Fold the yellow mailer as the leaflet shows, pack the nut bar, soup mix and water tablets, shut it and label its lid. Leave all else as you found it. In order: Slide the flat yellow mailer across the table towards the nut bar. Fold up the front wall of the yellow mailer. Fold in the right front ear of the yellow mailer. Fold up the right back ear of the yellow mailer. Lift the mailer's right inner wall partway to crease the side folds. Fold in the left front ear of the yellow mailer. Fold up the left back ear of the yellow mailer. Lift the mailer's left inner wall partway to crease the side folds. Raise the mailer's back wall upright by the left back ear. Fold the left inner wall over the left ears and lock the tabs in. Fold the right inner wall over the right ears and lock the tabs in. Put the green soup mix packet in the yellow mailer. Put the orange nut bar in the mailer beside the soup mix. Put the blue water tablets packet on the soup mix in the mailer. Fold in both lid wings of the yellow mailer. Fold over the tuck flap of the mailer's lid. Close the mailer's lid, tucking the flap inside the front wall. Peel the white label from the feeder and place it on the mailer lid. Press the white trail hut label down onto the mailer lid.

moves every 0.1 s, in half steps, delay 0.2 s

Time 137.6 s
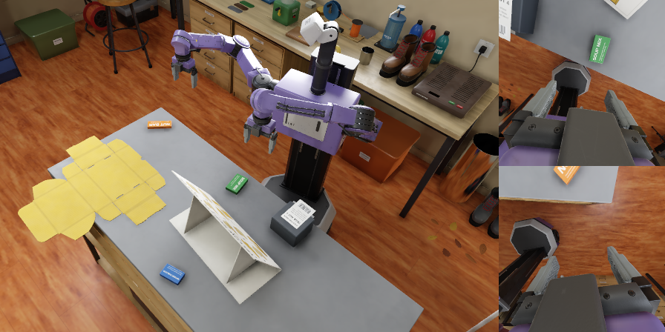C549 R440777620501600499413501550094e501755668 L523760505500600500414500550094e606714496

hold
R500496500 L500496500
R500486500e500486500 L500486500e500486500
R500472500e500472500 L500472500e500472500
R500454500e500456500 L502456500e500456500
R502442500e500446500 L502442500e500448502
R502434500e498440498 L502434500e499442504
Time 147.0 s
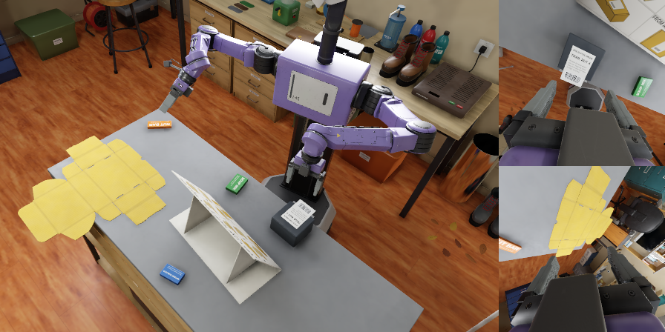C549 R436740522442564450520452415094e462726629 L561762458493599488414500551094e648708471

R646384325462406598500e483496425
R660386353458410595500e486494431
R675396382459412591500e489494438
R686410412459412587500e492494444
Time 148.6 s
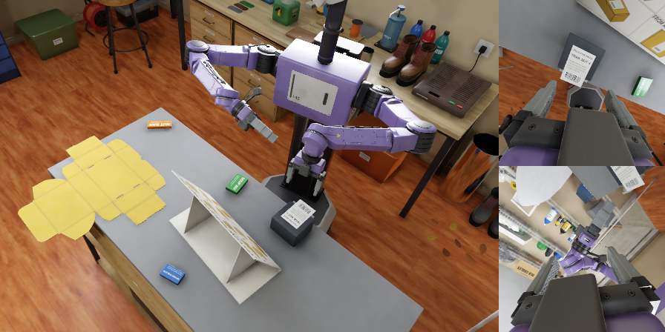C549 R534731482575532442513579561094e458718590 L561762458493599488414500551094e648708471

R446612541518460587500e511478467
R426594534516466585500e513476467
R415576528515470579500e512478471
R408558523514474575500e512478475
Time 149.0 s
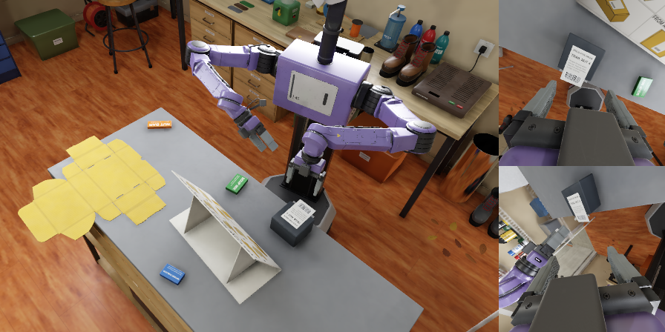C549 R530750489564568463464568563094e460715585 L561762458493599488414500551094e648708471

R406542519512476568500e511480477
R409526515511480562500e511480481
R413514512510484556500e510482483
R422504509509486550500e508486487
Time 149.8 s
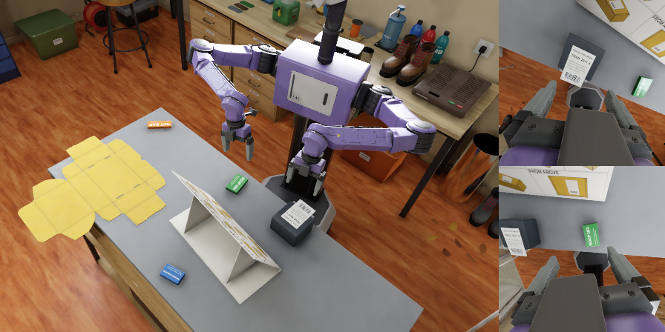C549 R501762495504599486416511553094e463709579 L561762458493599488414500551094e648708471

R480496501502498512500
R492498501
hold
hold
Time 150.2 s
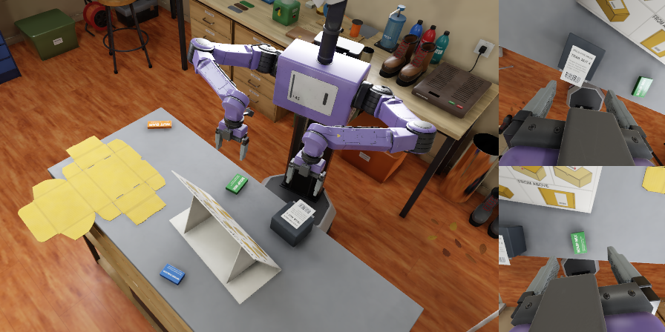C549 R496762495493599488414500550094e464708578 L561762458493599488414500551094e648708471

hold
B500500498
B499500493
B498500485
B498500476
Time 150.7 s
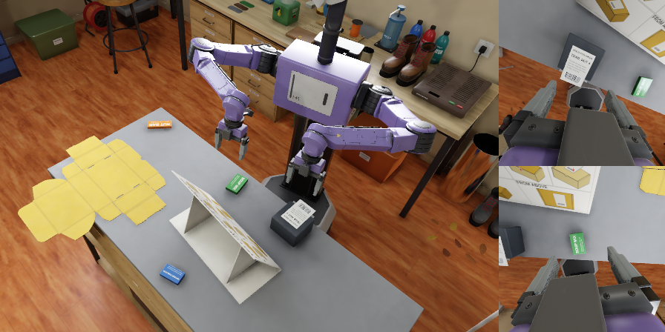C549 R496762496493599488414500551094e464708578 L560762458493599488414500551094e648708471

R497500504 B497500468
L498500502 B496500461
L498500502 B495500454
B495500447
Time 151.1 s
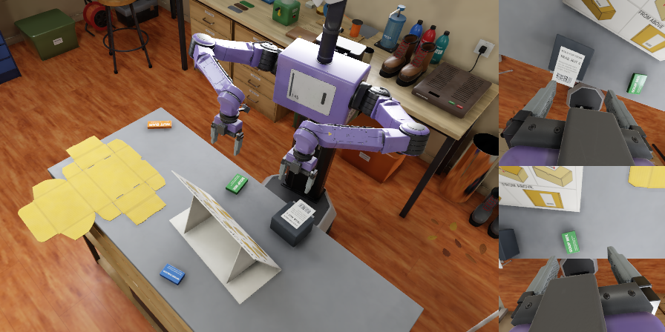C549 R490762504492599489418500557094e464708586 L552762461492599489418500557094e642708468

B495500441
R500500502 L498498502 B494500435
B493501429
B492501424
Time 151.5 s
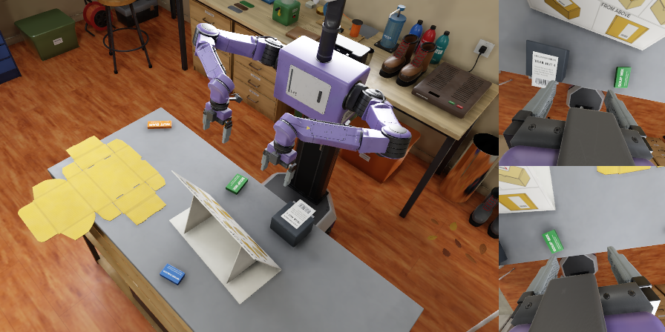C549 R480762522491599490427500568094e466708606 L535762470491599490427500568094e625708464

R499498504 B492501420
L500500502 B492501418
B492501414
B492501412
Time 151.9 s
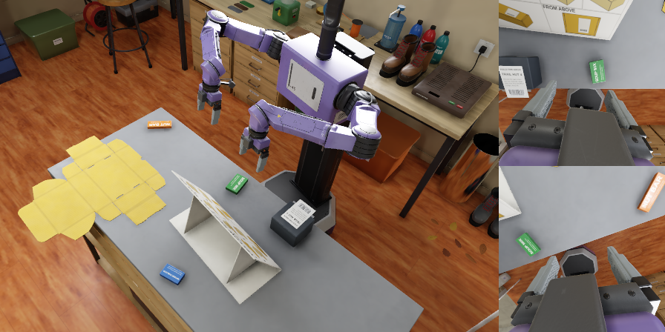C549 R470762550489599492443500582094e475708634 L513761488489599492443500582094e601708462

B491501410
B491501409
B491501409
B492501410
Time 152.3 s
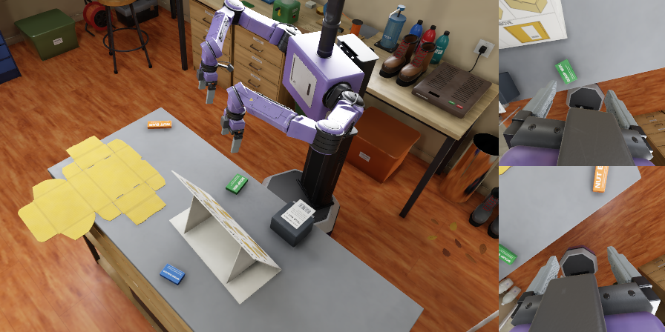C549 R467762583487599495465500594094e492708664 L493762513487599495465500594094e573708467

B492501411
B492501413
B491501415
B492501419
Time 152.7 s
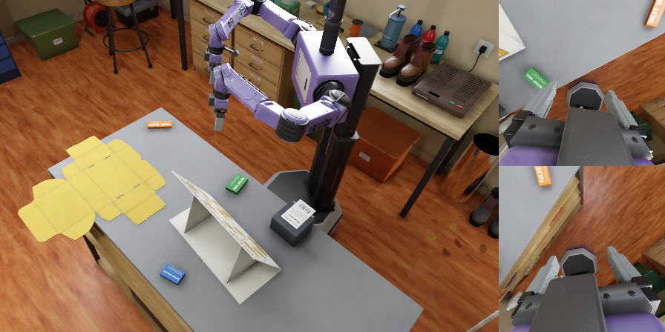C549 R473762617486599498490500599094e517708689 L480762543486599498490500599094e545708478

B493501423
B493501428
R498500498 B493501433
L500500498 B494501438
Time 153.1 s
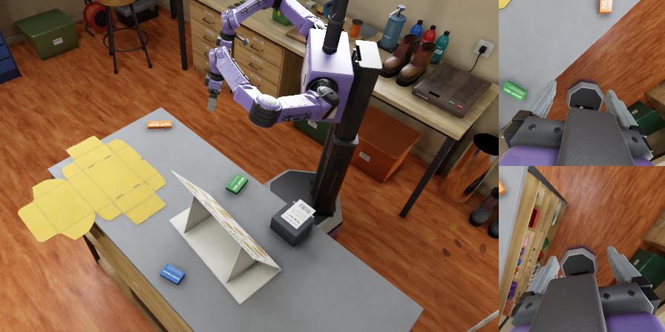C549 R485761646486599501512500599094e545708706 L475762571486599501512500599094e524708494

B495501444
R500500498 B496501451
B496501458
L498500498 B497501466
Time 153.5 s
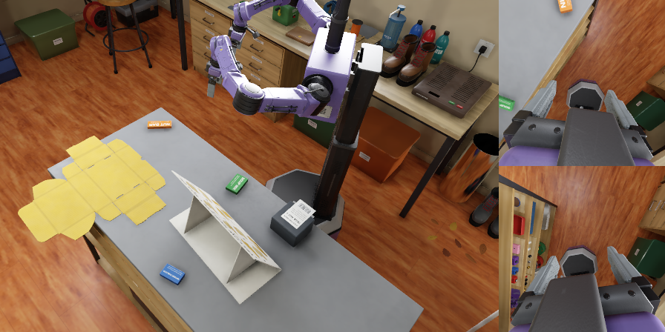C549 R498762665487599504529500596094e568708715 L476762593487599504529500596094e510708510

R498500498 L499500496 B497501473
B498501481
B499501488
R498500498 L500500498 B502501495
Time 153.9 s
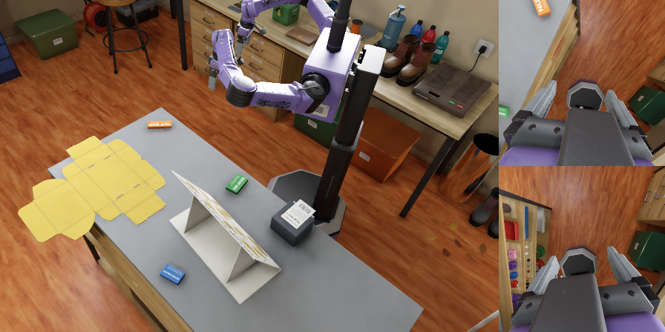C549 R507762675487599505538500592094e584708718 L478762605487599505538500592094e503708520

B508501498
B518500498
B529500495
B540500491
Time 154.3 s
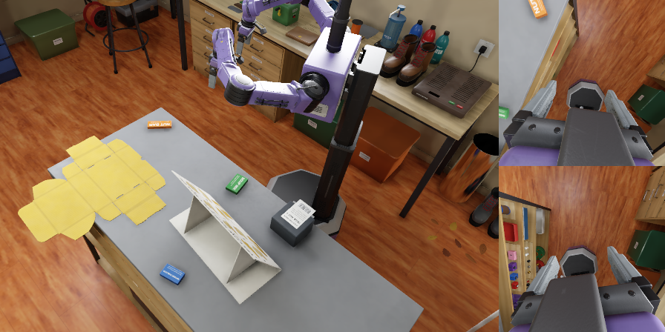C549 R505761675487599505538500592094e581708719 L476761606487599505538500592094e500708522

L493504503 B549500489
B557499487
B564499487
B569499487
